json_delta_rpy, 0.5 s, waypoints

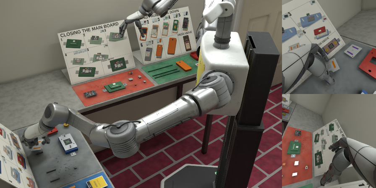R 483 -475 241, 0 0 -100, 100 0 0, 104, tips 9 -10 133, 25 112 135, 7 113 135, -11 113 131. L 824 253 44, 5 -17 -98, -95 -30 1, 24, tips 15 -22 122, 17 -77 124, 7 -47 73, -11 -44 65. Base. Camera 278 1295 1096, 7 -81 -58, -100 -9 1

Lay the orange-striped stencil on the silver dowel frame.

{"right": {"position": {"x": 0.1, "y": 0.2, "z": 0.0}, "rotation": {"roll": -0.1, "pitch": -0.1, "yaw": 0.0}, "thumb": {"thumb_x": 0.0, "thumb_y": 0.1, "thumb_z": 0.0}}, "left": {"position": {"x": -13.1, "y": -6.4, "z": 24.7}, "grip": 0.09, "thumb": {"thumb_x": 0.0, "thumb_y": -3.0, "thumb_z": -0.6}, "index": {"index_x": 0.1, "index_y": 3.0, "index_z": -0.7}, "middle": {"middle_x": 0.0, "middle_y": 0.0, "middle_z": -0.1}, "ring": {"ring_x": 0.0, "ring_y": 0.0, "ring_z": -0.1}}, "base": {"forward": -0.2, "left": 0.0, "turn_left": 0.0}}
